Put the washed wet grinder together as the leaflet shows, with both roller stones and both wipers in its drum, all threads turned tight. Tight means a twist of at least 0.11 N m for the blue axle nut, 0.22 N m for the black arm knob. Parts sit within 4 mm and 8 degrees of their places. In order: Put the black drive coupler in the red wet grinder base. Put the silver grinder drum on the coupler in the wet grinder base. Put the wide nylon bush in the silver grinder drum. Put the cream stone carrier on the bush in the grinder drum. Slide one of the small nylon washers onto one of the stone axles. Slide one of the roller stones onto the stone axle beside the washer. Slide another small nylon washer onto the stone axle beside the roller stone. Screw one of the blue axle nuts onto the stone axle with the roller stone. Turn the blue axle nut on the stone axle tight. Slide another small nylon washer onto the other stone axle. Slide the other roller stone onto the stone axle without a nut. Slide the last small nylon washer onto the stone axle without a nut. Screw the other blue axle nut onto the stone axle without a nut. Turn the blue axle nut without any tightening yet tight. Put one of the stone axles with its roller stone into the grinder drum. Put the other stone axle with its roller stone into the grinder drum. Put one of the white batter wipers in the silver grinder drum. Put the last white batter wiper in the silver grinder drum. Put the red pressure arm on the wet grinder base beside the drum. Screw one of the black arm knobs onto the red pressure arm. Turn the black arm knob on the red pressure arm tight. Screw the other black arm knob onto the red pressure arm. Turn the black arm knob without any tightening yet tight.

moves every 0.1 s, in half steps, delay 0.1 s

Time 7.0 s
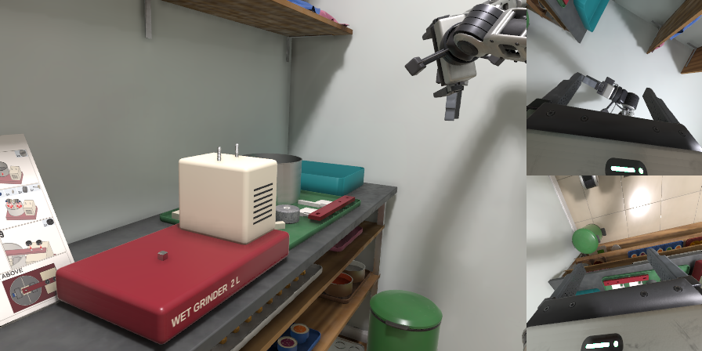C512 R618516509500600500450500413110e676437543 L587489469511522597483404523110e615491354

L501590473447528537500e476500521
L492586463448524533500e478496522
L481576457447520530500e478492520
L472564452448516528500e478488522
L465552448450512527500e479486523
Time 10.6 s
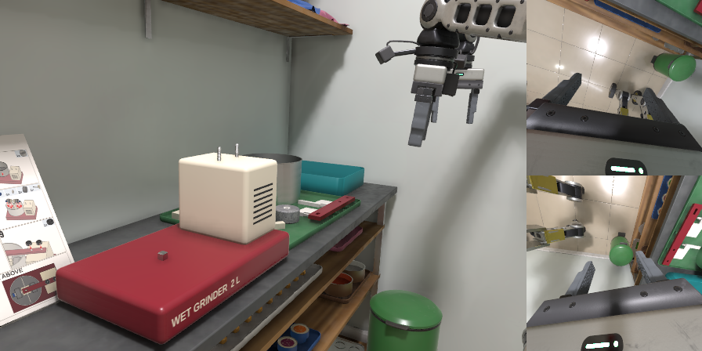C512 R618518509500600500401500516074e676434538 L569522434491599504542500591110e602483367

B507500513
B511500520
B516500527
R498500499 L501500498 B520501533
B523501540
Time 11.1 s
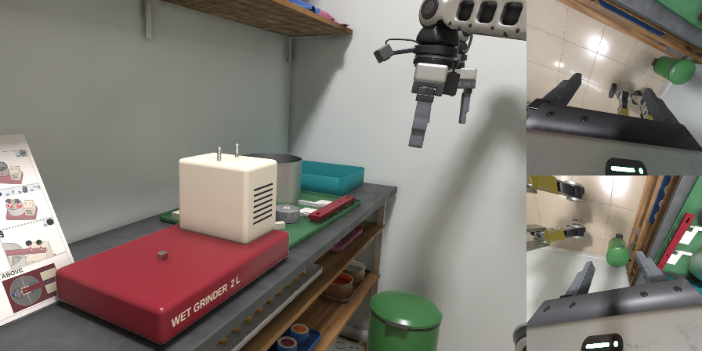C512 R611518506500600500401500510074e667434539 L566522429490599504536500593110e603483364

B527501546
B530501551
R498502499 B533502556
B535502562
L499500497500498500500 B538502567
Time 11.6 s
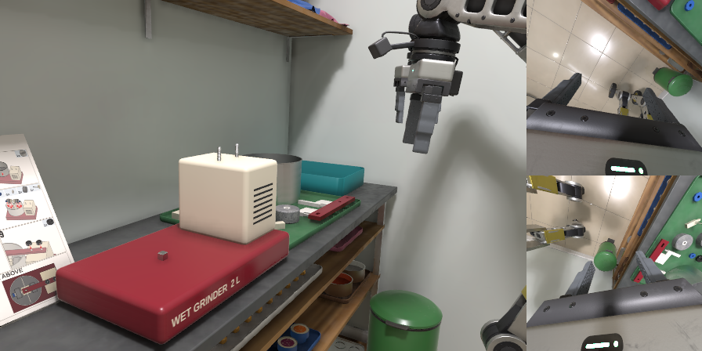C512 R588518495500600500400500492074e638434538 L559522411490599502519500598110e607483354

B541503570
R500500500 B543503573
B544503577
B546503580
L503500499 B547504582
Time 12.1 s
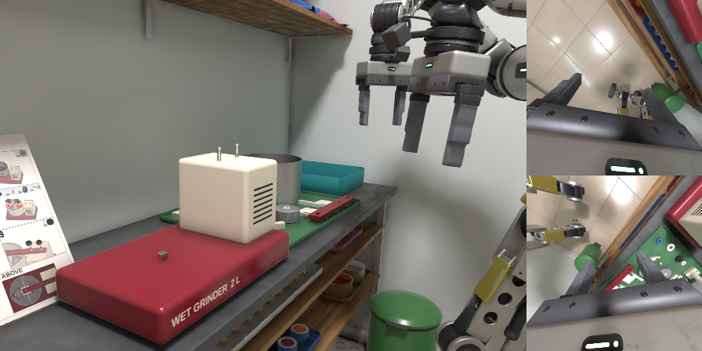C512 R560518471501600500406501466074e597434526 L554522383490599499491500600110e617483341

B548504583
B549504584
B549504584
B548504584
R501500498 B547503583
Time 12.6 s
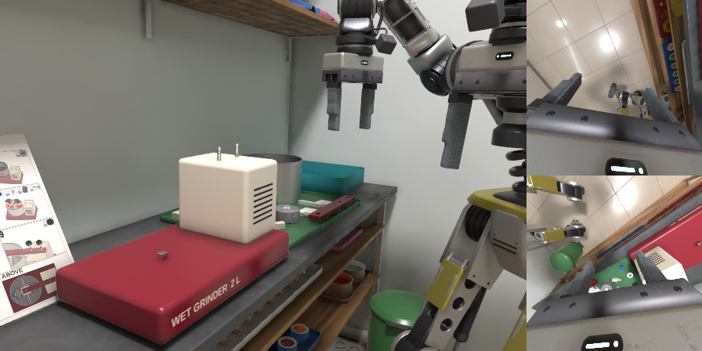C512 R537518436500600500421501438074e555434499 L559522349490599496460500592110e631483329

B547503581
B546503579
B545503577
B543503574
L500500500 B541503570
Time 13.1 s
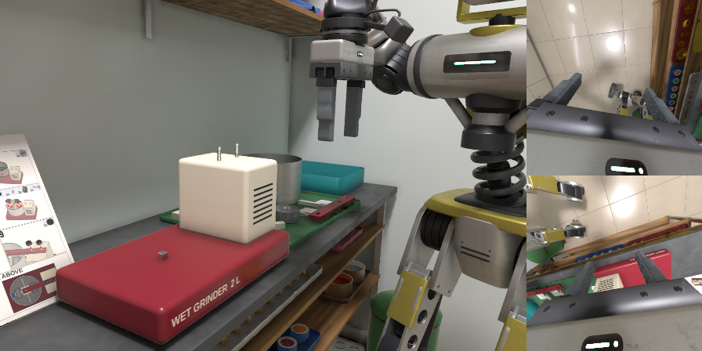C512 R526518396500600500444501417074e524434462 L573522320492599493434500575110e648483323

B538503566
B535502562
B532502557
B530501551
R499500502 B527501546
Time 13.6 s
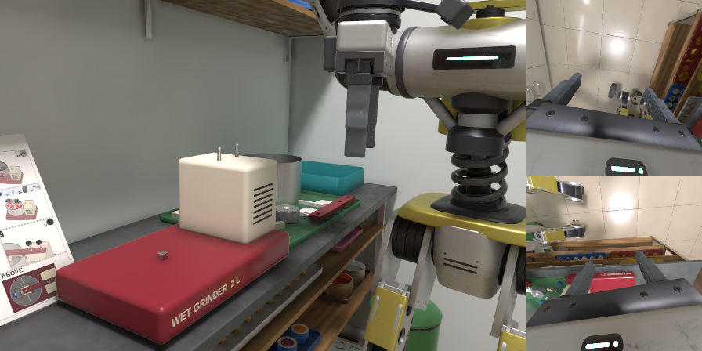C512 R527518363500600501466501406074e508434426 L591522301494599492418500557110e663483322

B523501540
B519501533
L499500502 B515500527
L497500501 B512500520
B508500513
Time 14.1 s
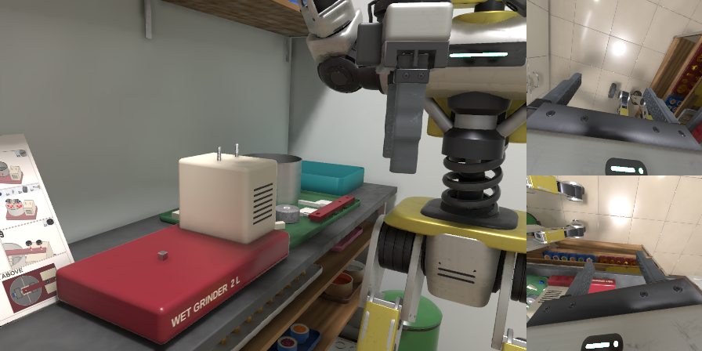C512 R531518344500600501479501402074e503434404 L603522292495599491411500545110e671483323

R499500502 L498500499 B504500506
B500500498
B499500488
B500500477
R498500499 L498500499501502498500 B501500466
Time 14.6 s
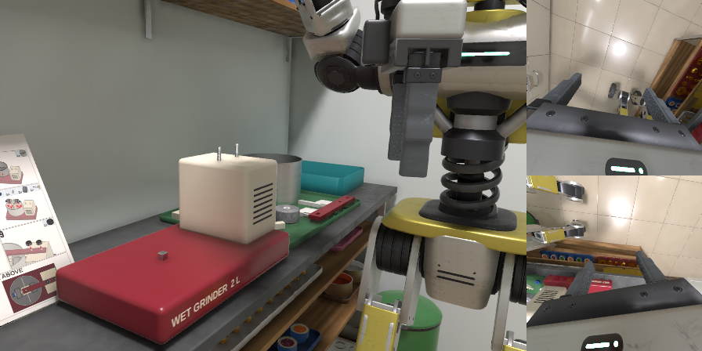C512 R530518342500600500480500402074e502434402 L603522291495599491410500544110e671483322

B500500456
R497500501 B500500447
L499498502 B500500439
R497500501500502500500 B500500432
B500500427
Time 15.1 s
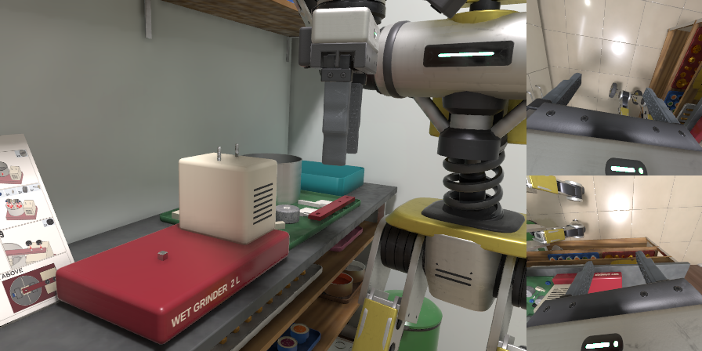C512 R516518354500600500463500407074e499434418 L579522290494600492420500560110e651483309

B500500424
B500500422
L498500499 B500500421
B500500422
B500500425
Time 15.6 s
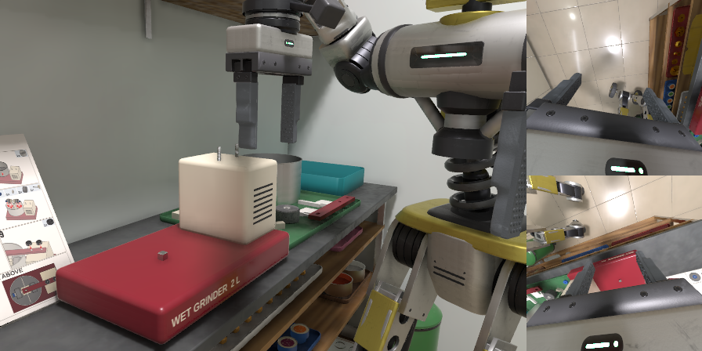C512 R499518378500600500438500422074e501434444 L541522299492600494440500580110e615483296

L502500501 B500500430
B500500436
B500500443
R501500498 B500500451
B500500461
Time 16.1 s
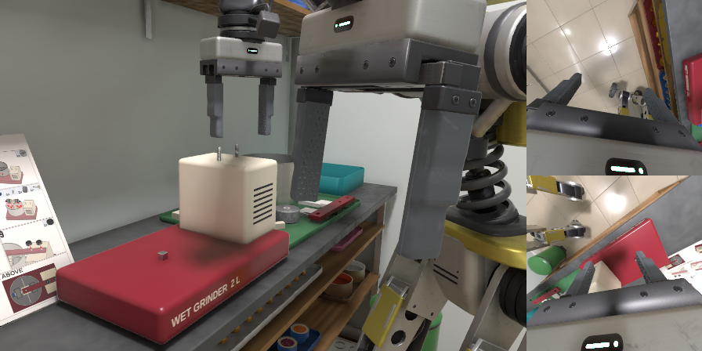C512 R490518402500600500420500440074e509434465 L510522315491600496463500593110e581483293

L501500498 B500500471
B500500482
R501500498 L503500499
R501500498500498500500 L503500497
hold
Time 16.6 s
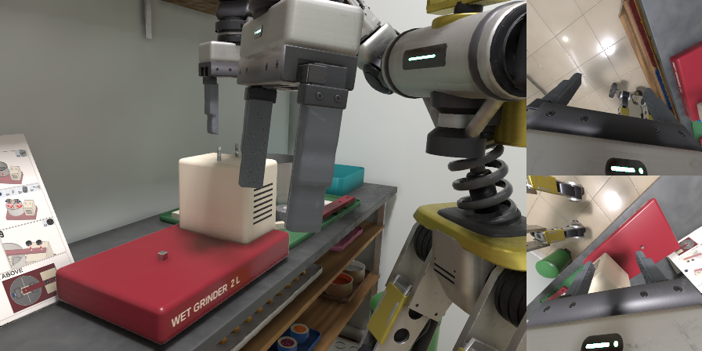C512 R489518411500600500414500448074e514434473 L500522323491600497472501596110e569483295

L500500500
hold
hold
hold
R501500522
R502500549e499502551
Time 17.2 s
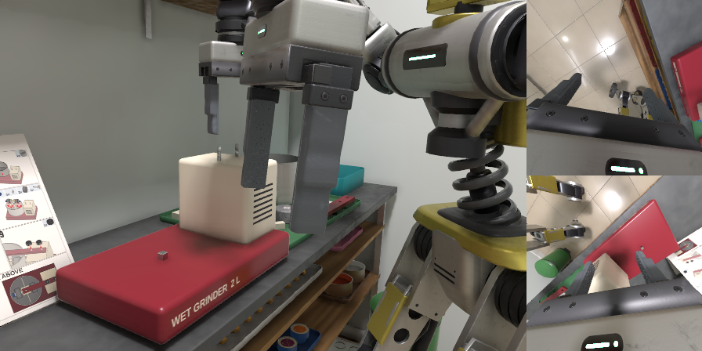C512 R489518411500600500415500447074e513434472 L501522323491600497472500596110e570483295

R502500581e492516590
R502500604e495526617
R502500615e504536628
R503500620e512548629
R503500620e521562628
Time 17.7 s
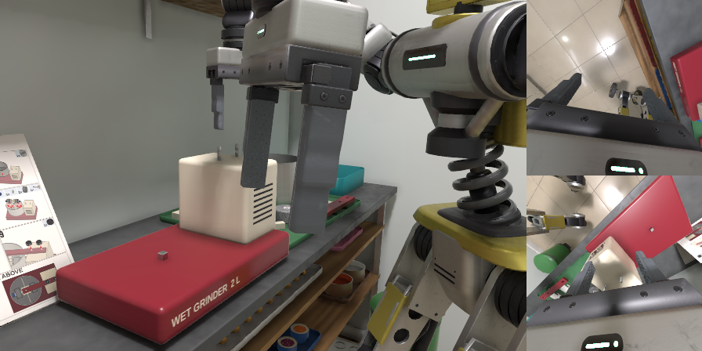C512 R489518433500600499415500447074e513439497 L501522323491600497472500596110e570483295

R502500621e531574623
R500504621503502499500e544576612
R499506620e553578599
R495516619e557580585
R488526619e560576572
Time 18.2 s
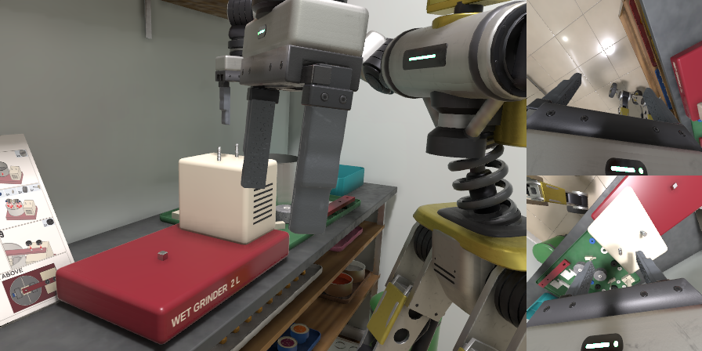C512 R489518466500600499414500448074e523458530 L501522323491600497472500596110e570483295

R484538613502500501500e555576555
R480548607
R473560603
R467568596503502499500
R465574589
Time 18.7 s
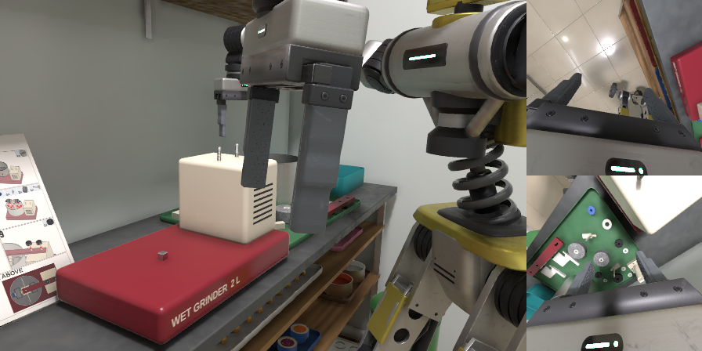C512 R484530496500600499414500448074e538478544 L501522323491600497472500596110e570483295

R464576587
R464578587
R464578587
R464576587
R462576586e477514492 Le501500498
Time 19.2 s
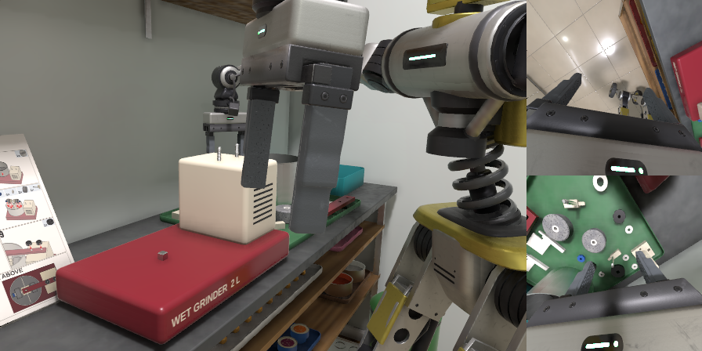C512 R474550520501600500414501449074e540484546 L501522323491600497472500596110e570483295

R462578586499502502500
R462576584
R462568578
R468562569
R475548553
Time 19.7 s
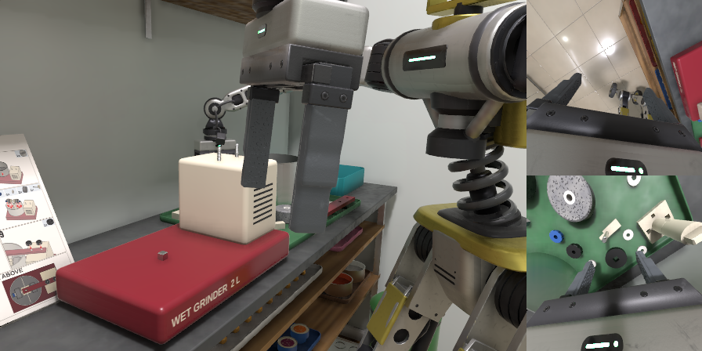C512 R465571542501600499413500450074e531487542 L501522323491600497472500596110e570483295

R482532534
R488514515
R494504504
hold
hold
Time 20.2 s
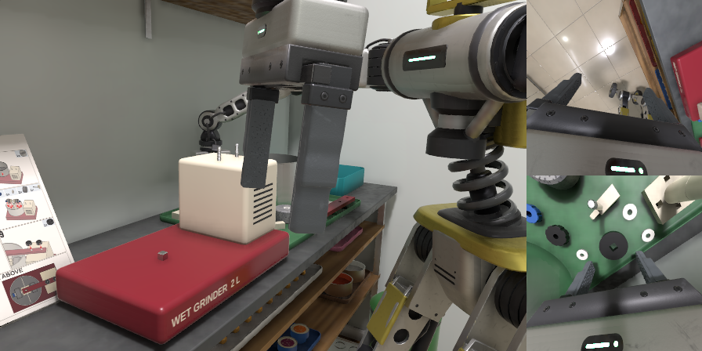C512 R461578551500600499413500450074e524491537 L501522323491600497472500596110e570483295

hold
hold
R505510491
R508522484
R508532484
R505536487
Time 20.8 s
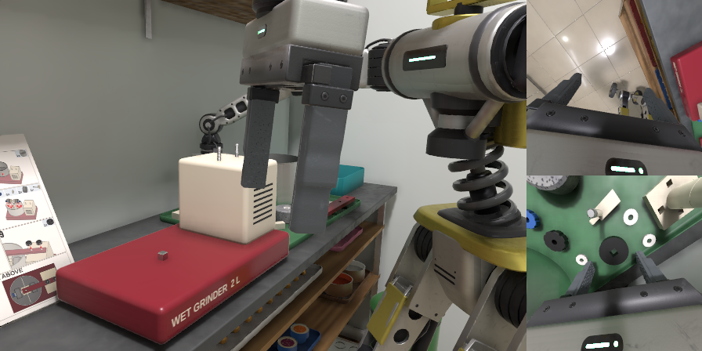C512 R462581549500600500413500450074e524491538 L501522323491600497472500596110e570483295

R503532492
R503524499502502501500
R501514498
R500504500500500500500
R500500500
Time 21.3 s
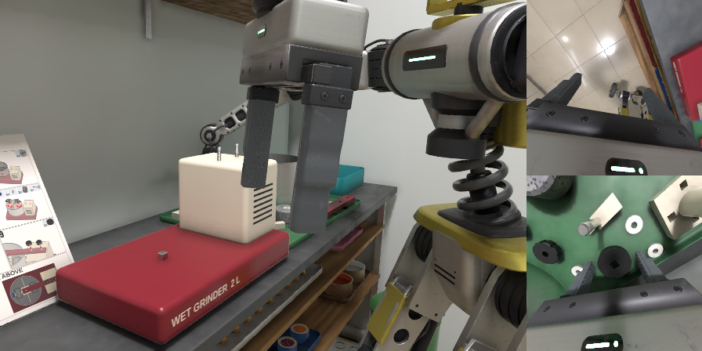C512 R463588547500600500413500451074e523494536 L501522323491600497472500596110e570483295

R500500500500500500460
R500500500500500500460
R500500500500500500460
R500500500500500500490
R500500500500500500490
R500500500500500500490
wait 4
R500476500
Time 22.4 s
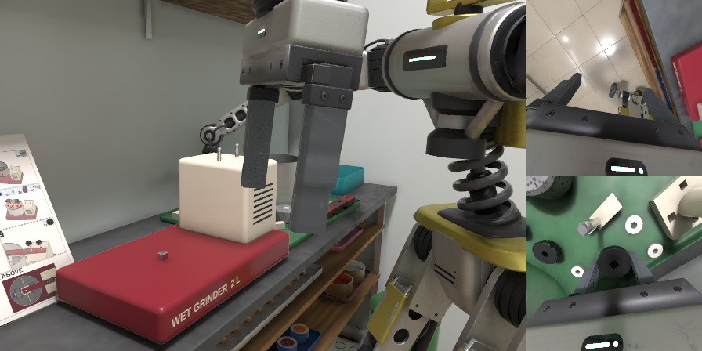C512 R463588547500600500413500451055e522494536 L501522323491600497472500596110e570483295

R500448500
R500418500
R500396500
R500384500
R501380498
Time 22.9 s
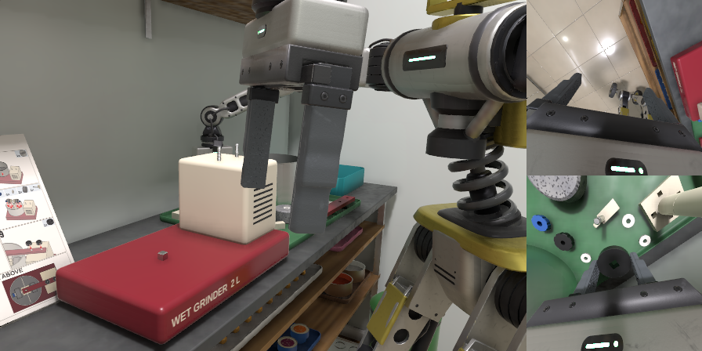C512 R462571547499600500413500451055e529488541 L501522323491600497472500596110e570483295

R499378496501498498500e523470508
R499380489
R498388470498498499500
R496398446498498499500
R493422417501498498500
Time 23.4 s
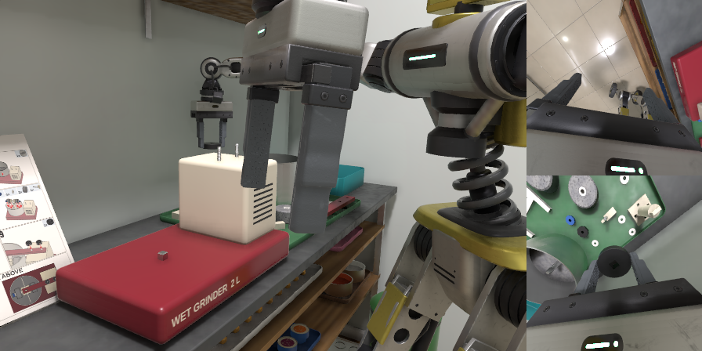C512 R462539544499600500414499450055e535481544 L501522323491600497472500596110e570483295

R489448397501496498500
R489474386
R489490380
R489498378500498500500e459476471
R489500378e455474465
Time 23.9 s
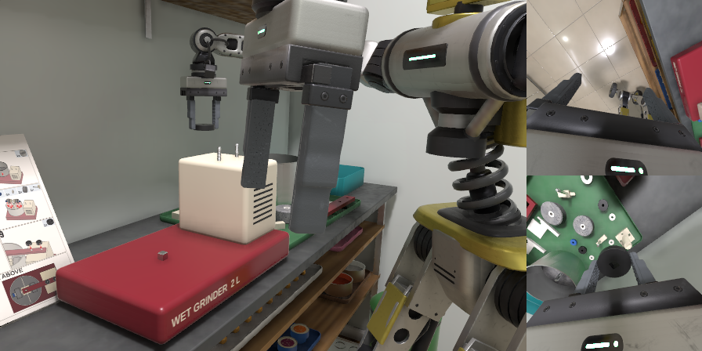C512 R460526517500600501415500448055e528477539 L501522323491600497472500596110e570483295

R489500378497496501500e451476460
R489502378
R489500380
R489500380500498500500
R489498378500496500500
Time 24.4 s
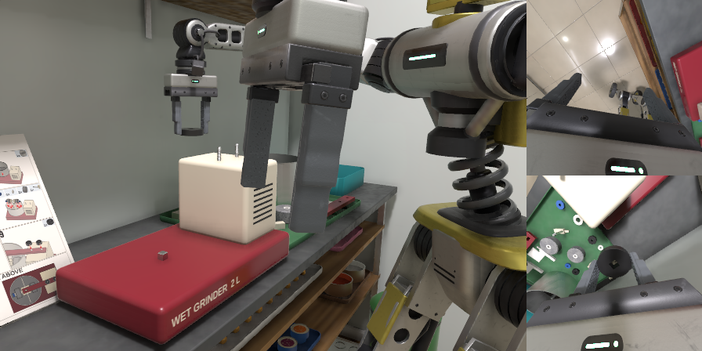C512 R458526483500600500416500446055e515470527 L501522323491600497472500596110e570483295

R489500378e447484422
R487500379e451482415
R489502380500498500500
R491508380500496500500
R490518382
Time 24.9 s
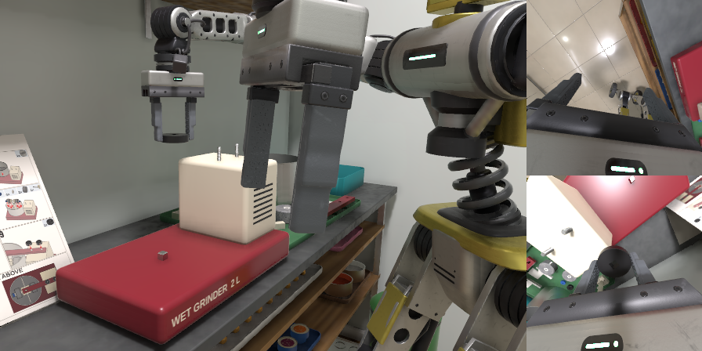C512 R455526450500600501417501444055e500466505 L501522323491600497472500596110e570483295

R489542392497498501500
R492566408
R494592437499498502500
R495610465
R496612486499498502500e491552476
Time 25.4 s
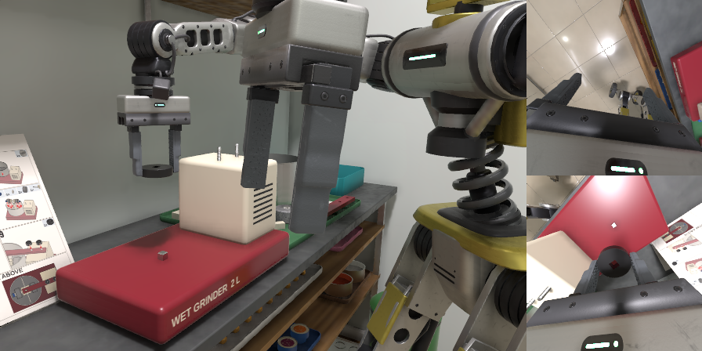C512 R453541423500600501418501442055e493474482 L501522323491600497472500596110e570483295

R499600497e496546488
R499574502e497536490
R499550502
R499524502
hold
